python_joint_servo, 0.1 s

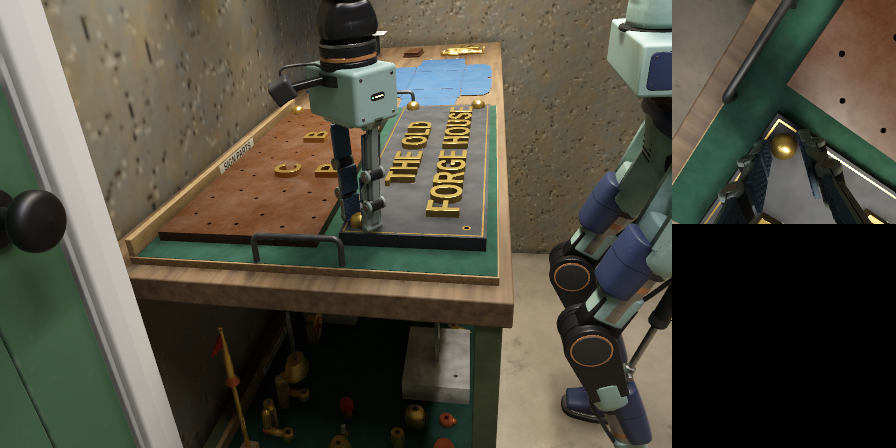R joints -65 67 -40 57 39 68 160, 472 484 902, 1 -1 -100, 77 -64 1, 31. Torso joints 397. Base. Camera 318 1087 1202, 26 -85 -46, -96 -25 -9
arm.servo_j([-1.142, 1.163, -0.692, 1.000, 0.674, 1.181, 2.794])
arm.gripper.move(0.031)
torso.move(0.397)
base.move(0.000, 0.000, 0.000)

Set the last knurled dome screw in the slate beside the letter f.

arm.servo_j([-1.142, 1.162, -0.692, 1.001, 0.673, 1.180, 2.791])
arm.gripper.move(0.040)
